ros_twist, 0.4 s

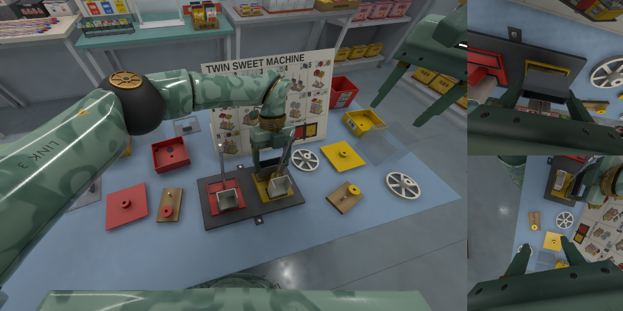R 420 -293 302, -1 1 -100, 72 69 0, 60. L 450 -112 74, -40 -11 -91, 26 -97 0, 79. Base. Head 0 54. Camera 177 0 496, 59 0 -81, 0 -100 0

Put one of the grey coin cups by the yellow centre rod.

right_twist: {linear: {x: 0.000, y: 0.000, z: 0.000}, angular: {x: 0.00, y: 0.00, z: 0.00}}
right_gripper: {position: 0.060}
left_twist: {linear: {x: -0.002, y: 0.000, z: -0.004}, angular: {x: 0.00, y: 0.00, z: 0.00}}
left_gripper: {position: 0.069}
cmd_vel: {linear: {x: 0.000, y: 0.000}, angular: {z: 0.000}}
head: {pan: 0.00, tilt: 0.00}
